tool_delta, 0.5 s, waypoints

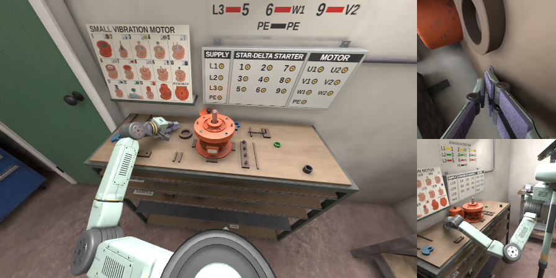R -178 456 598, 47 45 76, -50 84 -19, 3. Base. Head 9 43. Camera 492, 0 68 73, 100 0 0

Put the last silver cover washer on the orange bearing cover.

R496519467499500500504 B500500500
